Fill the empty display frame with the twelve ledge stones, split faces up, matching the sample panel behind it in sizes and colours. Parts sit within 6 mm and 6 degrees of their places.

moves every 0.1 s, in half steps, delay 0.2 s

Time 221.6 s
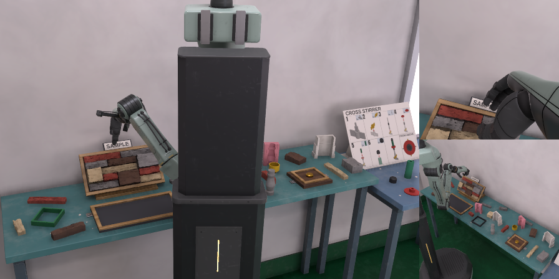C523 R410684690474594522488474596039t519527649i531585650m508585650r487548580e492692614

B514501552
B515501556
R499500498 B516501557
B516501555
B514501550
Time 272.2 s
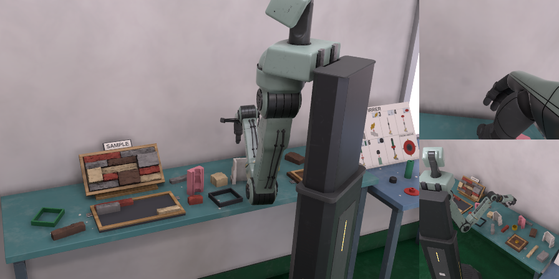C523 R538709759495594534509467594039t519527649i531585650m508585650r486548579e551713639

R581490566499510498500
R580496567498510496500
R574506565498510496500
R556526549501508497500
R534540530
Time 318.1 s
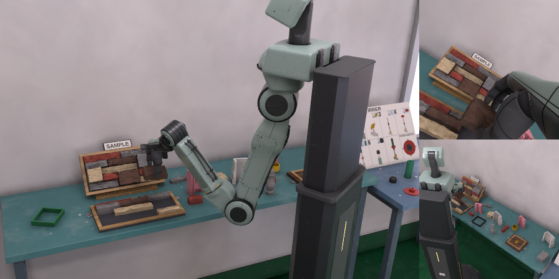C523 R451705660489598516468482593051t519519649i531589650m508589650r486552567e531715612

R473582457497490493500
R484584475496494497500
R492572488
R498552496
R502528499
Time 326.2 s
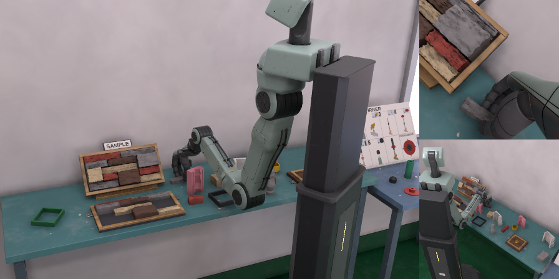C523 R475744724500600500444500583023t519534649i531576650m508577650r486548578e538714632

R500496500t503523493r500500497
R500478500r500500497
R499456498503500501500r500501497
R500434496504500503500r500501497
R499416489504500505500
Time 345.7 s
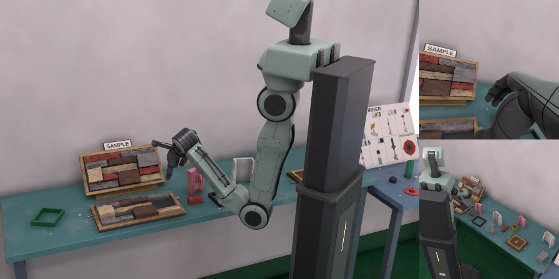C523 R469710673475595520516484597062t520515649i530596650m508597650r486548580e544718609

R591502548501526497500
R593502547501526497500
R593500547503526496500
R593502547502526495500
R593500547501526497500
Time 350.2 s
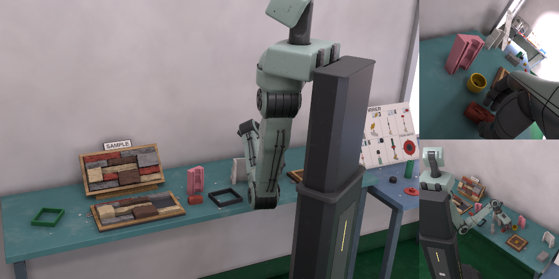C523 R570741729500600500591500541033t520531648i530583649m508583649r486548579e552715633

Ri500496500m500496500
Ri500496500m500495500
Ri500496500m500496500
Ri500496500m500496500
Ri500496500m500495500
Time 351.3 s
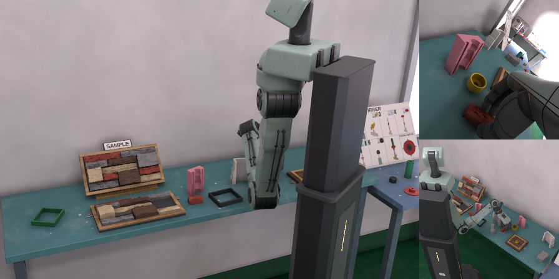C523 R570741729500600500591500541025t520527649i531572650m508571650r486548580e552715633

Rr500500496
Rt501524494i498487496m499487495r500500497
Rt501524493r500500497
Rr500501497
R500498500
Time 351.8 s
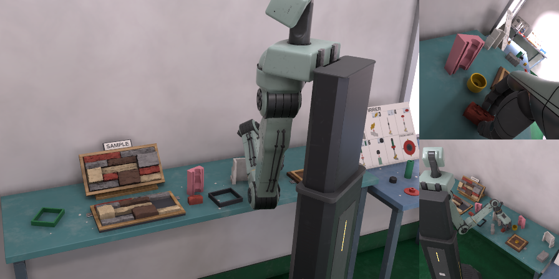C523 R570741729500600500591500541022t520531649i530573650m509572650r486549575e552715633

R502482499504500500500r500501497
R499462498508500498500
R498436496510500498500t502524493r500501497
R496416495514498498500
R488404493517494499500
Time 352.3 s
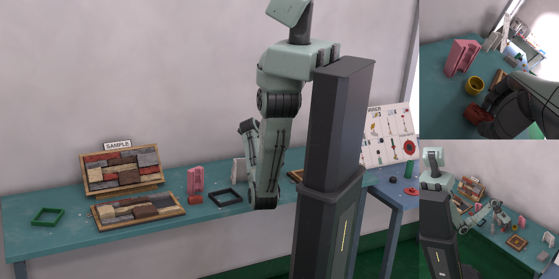C523 R570737729500600503591498541022t520531649i531572650m508572650r486550570e552715632

R479400488519492498500r500501499
R467404480519488498500
R453412476516480497500
R436428468514474496500
R423446463512468497500
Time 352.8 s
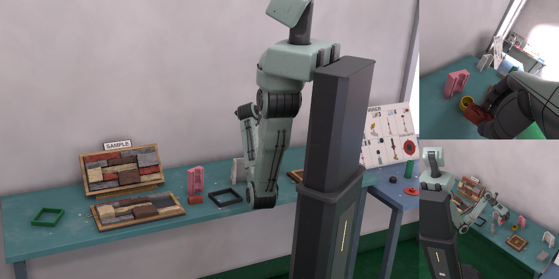C523 R565711726502598520588489546022t520531649i531572650m508572650r486551568e550715633

R413464466510464498500
R406476469508464498500
R401484473504464498500
R399490479501464497500
R398496479501462497500
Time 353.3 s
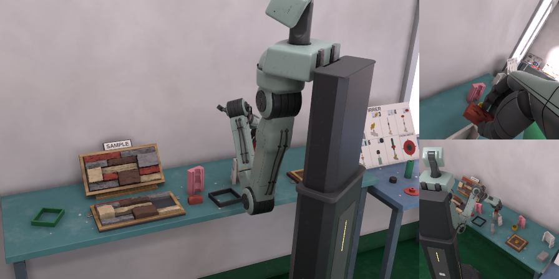C523 R543697718497595531570480568022t520531649i531572650m508572650r486551568e546716626

R395500478500462500500
R397502473500464500500
R398502466499464498500
R402502460499464498500
R405500454500464500500
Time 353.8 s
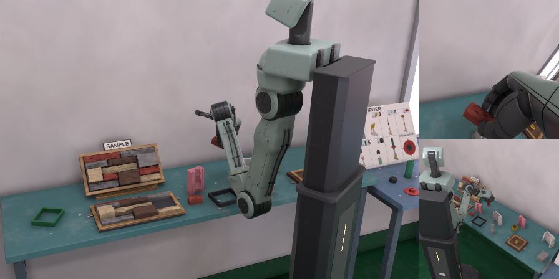C523 R515695711490595530543477587022t520531649i531572650m508572650r486551568e543716622

R409502448500466500500
R411504442500466500500
R413506437498466496500
R418510433497466495500
R426516426496464491500
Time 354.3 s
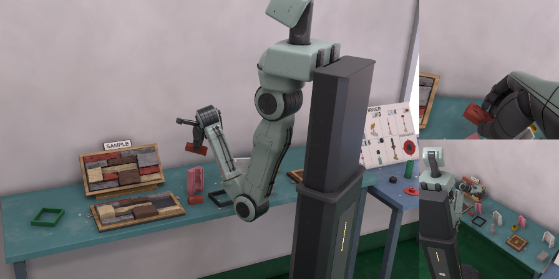C523 R489695697483595526512476596022t520531649i531572650m508572650r486551568e540717618

R434522420494464487500
R446530417493466486500
R455540417494468483500
R463558427494474483500
R470578441493478486500
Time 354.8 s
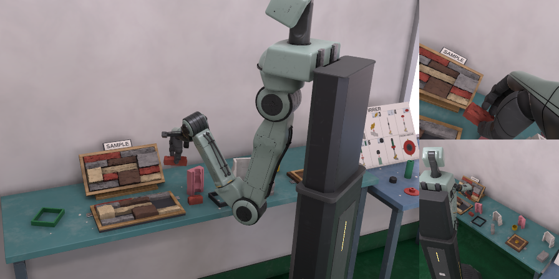C523 R470700676486597518479479595022t520531649i531572650m508572650r486551568e539717614

R481590458496484491500
R489594476497490495500
R497580488
R500560496
R499536498
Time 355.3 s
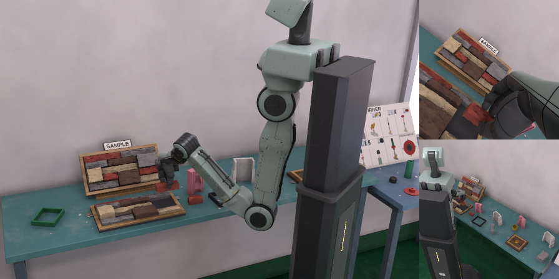C523 R463720662495599514460485590022t520531649i531572650m508572650r486551568e549718608

R500514500
hold
hold
R500500500497500499500
R499502503492500497500
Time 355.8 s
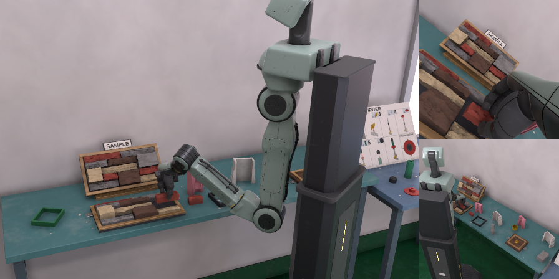C523 R463729661495599513459486590022t520531649i531572650m508572650r486551568e554718606

R496506506486500493500
R495508509481500491500
R496508506483500492500
R499508503
R499510498
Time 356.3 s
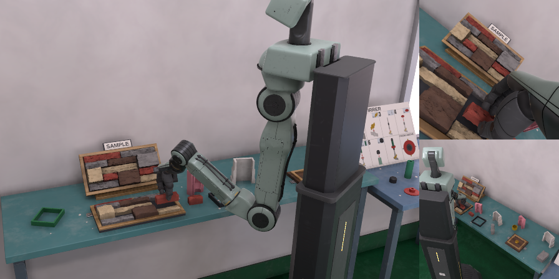C523 R463731662499600503459497591022t520531649i531572650m508572650r486551568e549718608

R498508496
R496508497
R495508498
R497508499
R500508500t503524493i499489496m499487494
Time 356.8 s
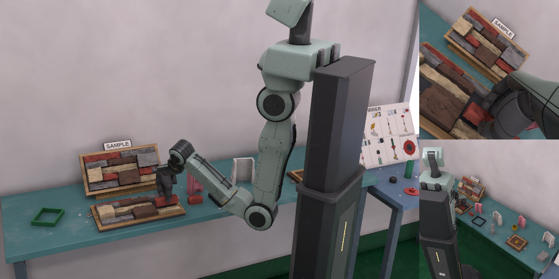C523 R462733662500600500459500591022t520531649i531572650m508572650r486551568e548718609

R501510497
R503510496
R503508496
R501508497
R499510498
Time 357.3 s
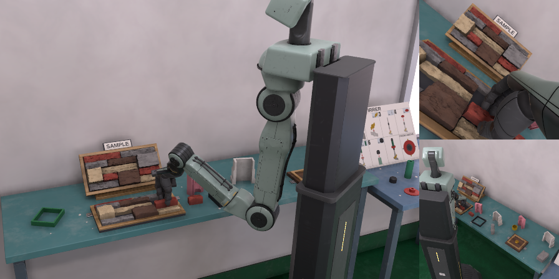C523 R462736661501600500459501591022t520531649i531572650m508572650r486551568e549718608

R500508500
hold
hold
R500504500t501512497i499494498m499493497
Rt499500500i500499500m500499500
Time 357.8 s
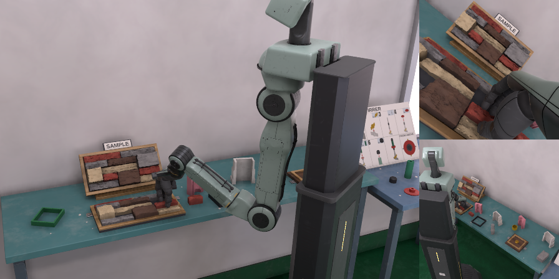C523 R462738661500600500459500591022t520531649i531572650m508572650r486551568e550718608

Rt500499500i500501500m500501500
hold
Rt500499500i500501499m500500499
R502498499i500499499
R502474499504500503500t500495500i500503500m500503499
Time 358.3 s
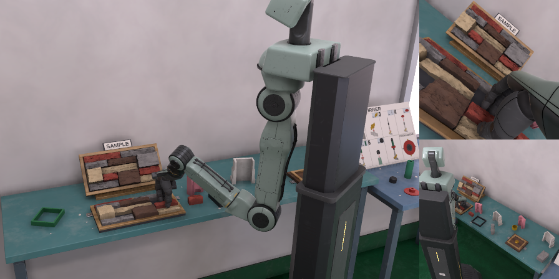C523 R462738661500600499459501591025t520530649i532574650m508574651r486551568e550718608

R504444503505502506500t500493499i500510500m500510499r500498504
R515422513506504508500t500492500i499513501m500514500r500497507
R531412528509508509500t500492500i499513500m500514500r500497508
R552426549511514510500t499492500i499511500m500511500r500499507
R569448567512518512500t499491500i500510500m500510500r500500505
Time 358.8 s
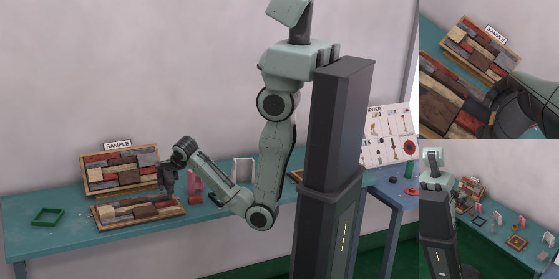C523 R464725663495600504461495592044t520522649i531585650m508585650r486549573e549718608

R578468578511522510500t500491500i500509500m500509500
R582480581513524509500t500495500
R587486577512524507500t500499500
R591488572511524506500t500502500
R596492568511524504500
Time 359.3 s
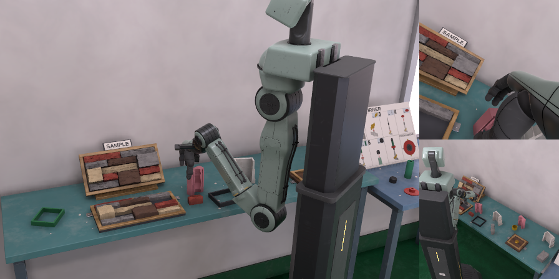C523 R484713683487598516480481596069t519511649i531599650m509599650r486548579e554718607

R599494562510524502500
R603494555507524501500
R606496552506524499500
R609498544505522497500
R611500539505522496500
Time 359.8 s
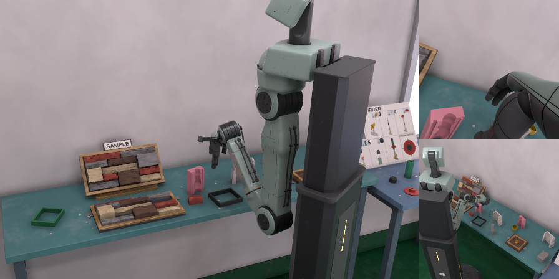C523 R511710701487596526503474597067t520513649i531599650m509600649r486548579e558718601

R612500536503524496500
R613502533502524495500
R614502531502524495500
R613502529502524495500
R616502525502524495500
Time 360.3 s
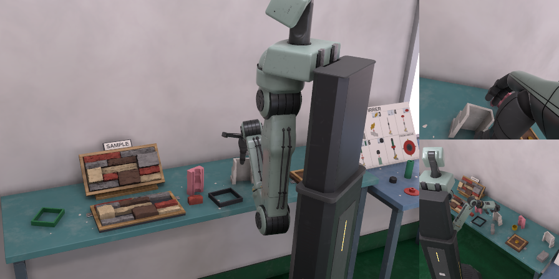C523 R543710711496595530522472593067t520513649i531599650m509600649r486548579e556718598

R616502521501526497500
R616500516501528497500
R618500511501530497500
R617502505501532497500
R616502499501532497500
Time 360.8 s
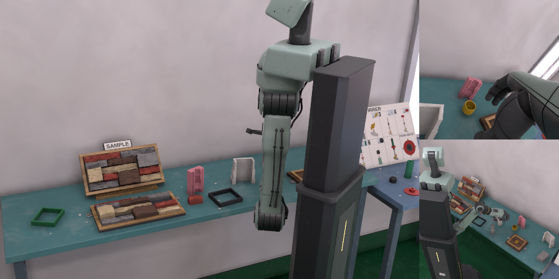C523 R575710717504595531543470585067t520513649i531599650m509600649r486548579e554718604

R616502499502532499500
R618500502502532499500
R617500514502532499500
R616498527503530501500
R613496538503526501500
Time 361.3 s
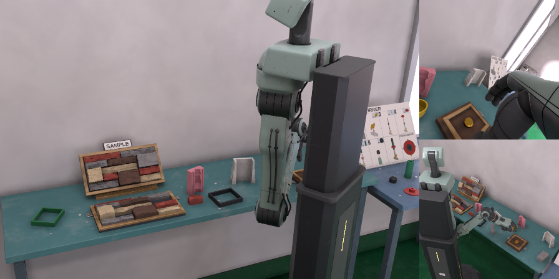C523 R608710717513595530566470569067t520513649i531599650m509600649r486548579e557718612

R608496547503524501500
R605496555501524502500
R603494560501522502500
R601494565503520501500
R598494569503518501500
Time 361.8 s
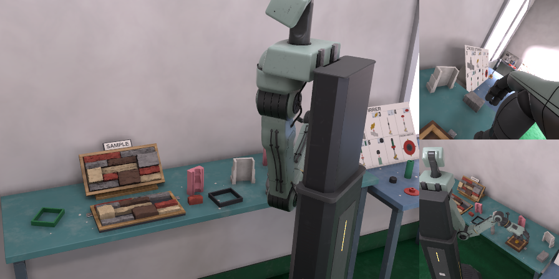C523 R638708729517595528581471551067t520513649i531599650m509600649r486548579e569714631

R597496570504518503500
R595500570504518503500
R591506568503516501500
R584514562503516501500
R564528547503512501500
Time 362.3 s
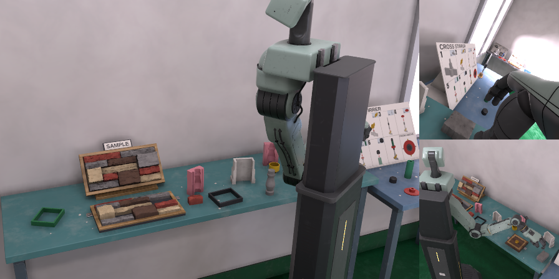C523 R665708748518595526589473536067t520513649i531599650m509600649r486548579e585702652

R541538532502508499500
R518530516
R503512505
R498502501502500499500
hold
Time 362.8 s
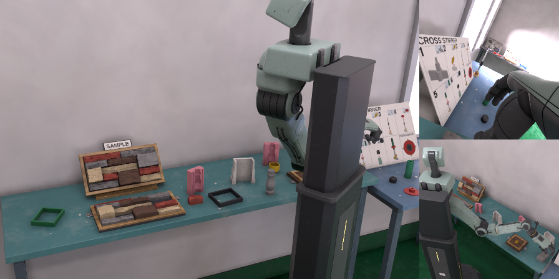C523 R678714757519595525592474528067t520513649i531599650m509600649r486548579e594692662

R498504501
R492516506492500506500
R483530510482500513500
R476538515477500517500
R475548516474500521500
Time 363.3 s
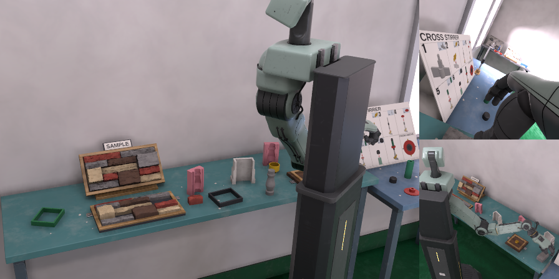C523 R677717758516596522593478529067t520513649i531599650m509600649r486548579e594692663

R477556513475498518500
R480564509480498514500
R489558505488500508500
R496542502t500501500i500499500m500499500
R500526500t500504500i500498500
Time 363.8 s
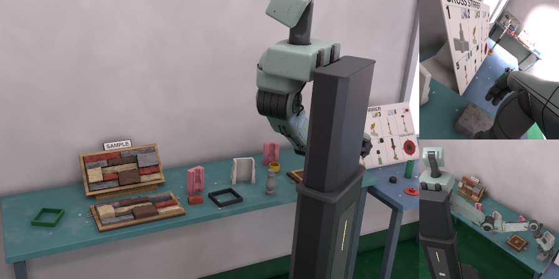C523 R670733760500600500595499532067t520513649i531599650m509600649r486548579e597681673

R500514500t500501500i500499500
R500504500t500504500i500496500m500496500
R500502500t500504500i500495500m500495500
Ri500495500m500495500
Rt500499500i500495500m500495500
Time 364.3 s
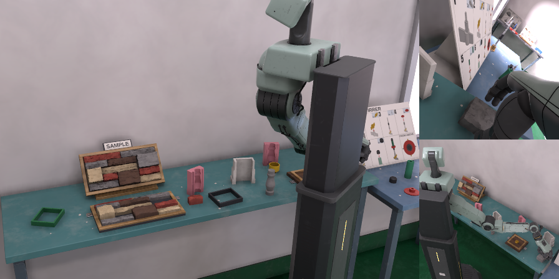C523 R670738760500600500595500532062t520516649i531596650m508597650r486548579e597680674

Rt500499500i500495500m500495500
Ri500495500m500495500
Ri500499500m500495500
R499500498t500504500i500498500m500499500
Rt501514499i499495499m500496499r500500498
Rt501522497i499490499m499492498r500500496
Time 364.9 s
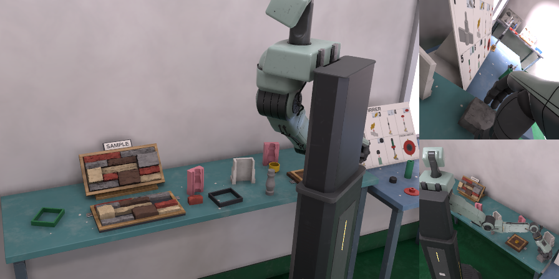C523 R670738761500600500595500532055t520515649i531590650m508589650r486548579e597680674

R500498500t501524496i499489498m499490497
R500480500t501525496i499487498m499488497r500500497
R499458498502500499500r500500497
R495430498505498497500r500500497
R489410494506498495500r500501497
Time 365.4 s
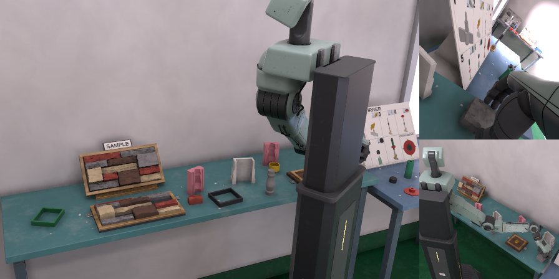C523 R670737760500600500595500532051t519519649i531589650m508589650r486548575e597680673

R478406490508496494500i499487497r500501497
R469412486510494493500
R460424481509492491500r500501497
R450434477511488490500
R442442474511486490500
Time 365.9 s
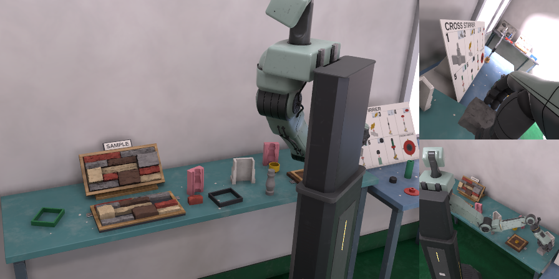C523 R666715758505600507594492535051t519518649i531588650m508588650r486549571e593687669

R435450471513486490500r500502499
R424460465515484489500
R412468462515482489500
R403472462515478489500
R393476464515476489500
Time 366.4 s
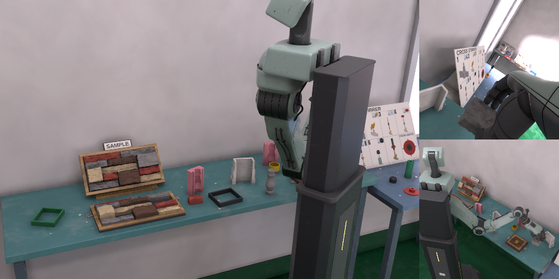C523 R650700751514597521587478544051t519518649i531588650m508588650r486552568e583699658

R388480468513474490500
R387484476511474490500
R386486483508474494500
R386490487505472496500
R385494494503472496500
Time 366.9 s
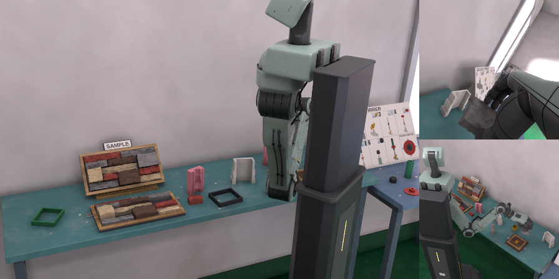C523 R621694743519591537572462558051t519518649i531588650m508588650r486552568e568711641

R385496499502472499500
R384496501500472500500
R384498501498474501500
R386500496498474501500
R384500492498474501500
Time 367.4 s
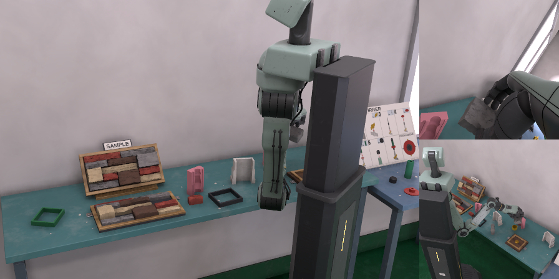C523 R589693741511589543554458573051t519518649i531588650m508588650r486552568e559715631

R385498490499476503500
R386498487499476503500
R384498484499476503500
R385498481500478504500
R387498480500478504500
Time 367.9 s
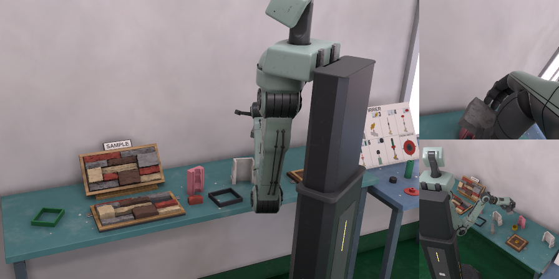C523 R557693739502590544536459584051t519518649i531588650m508588650r486552568e553716627

R386498478499478503500
R387498476499478503500
R388498473500480504500
R390500468497480504500
R392502462496478502500
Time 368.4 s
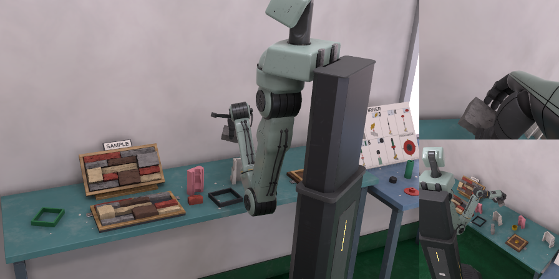C523 R525693733491590542519460590051t519518649i531588650m508588650r486552568e548716625

R394502457496478502500
R397502449496478500500
R404504441494478496500
R410506434493478494500
R416510424491478495500
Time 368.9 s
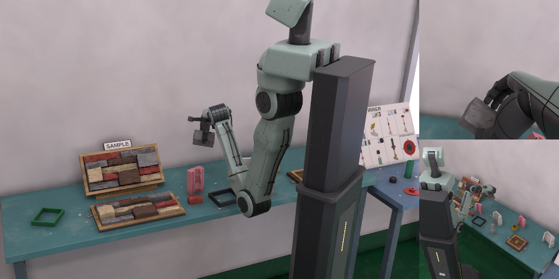C523 R495694722483591537502463593051t519518649i531588650m508588650r486552568e542716624

R423512417489478492500
R435514409489478490500
R442516404488480488500
R448524403489480485500
R451536404489482485500
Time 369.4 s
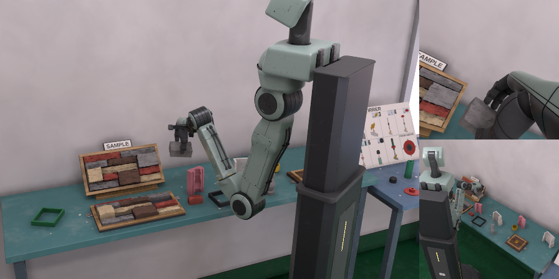C523 R473697700484595527481471594051t519518649i531588650m508588650r486552568e537716620

R457554412488484488500
R463568425489484490500t503525496i499488498
R473578446492488493500
R485580467496494495500
R493568486
